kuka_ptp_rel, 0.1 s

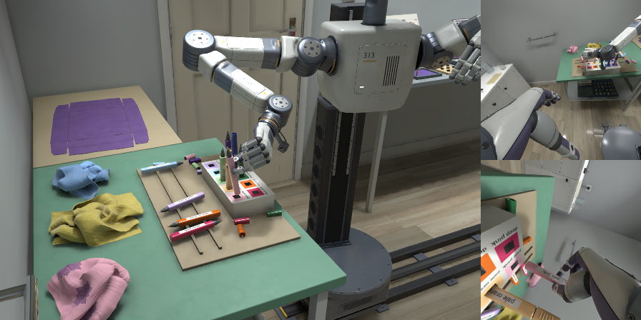R joints 42 99 -68 138 -1 -76 33, 417 -526 953, 19 -91 -38, 98 21 -1, 4, tips 15 33 125, 16 59 126, 7 45 65, -10 41 58, -22 42 52. L joints -34 133 60 113 145 -55 5, 401 79 1164, -31 -16 -94, -60 80 6, 96, tips 15 12 123, 21 -106 124, 4 -106 125, -13 -107 122, -28 -104 102. Torso joints 637. Base. Camera 1357 -707 1456, -87 18 -45, 20 98 0

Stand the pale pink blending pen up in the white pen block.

R: PTP_REL {A1 -1.59, A2 -1.62, A3 -1.38, A4 0.40, A5 -4.97, A6 -3.81, A7 -0.36}
R: GRIP(0.0)
